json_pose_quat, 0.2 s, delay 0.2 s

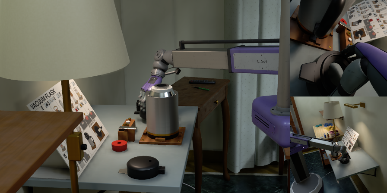R 632 462 72, 2 -2 -100, -70 72 -3, 93, tips 16 -18 118, 21 110 115, 4 112 120, -13 109 117, -29 101 98. Base. Camera -1286 804 694, 95 -15 -28, -17 -99 -4
{"arm": {"position": [0.632, 0.462, 0.072], "rotation": [0.005, -0.376, 0.926, -0.014], "gripper": 0.093, "thumb": [0.016, -0.018, 0.118], "index": [0.021, 0.110, 0.115], "middle": [0.004, 0.112, 0.120], "ring": [-0.013, 0.109, 0.117], "little": [-0.029, 0.101, 0.098]}, "base": [0.000, 0.000, 0.000]}

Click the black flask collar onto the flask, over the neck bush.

{"arm": {"position": [0.634, 0.510, 0.131], "rotation": [0.004, -0.226, 0.974, -0.012], "thumb": [0.013, 0.002, 0.122], "index": [0.021, 0.101, 0.118], "middle": [0.004, 0.100, 0.122], "ring": [-0.012, 0.106, 0.119]}}
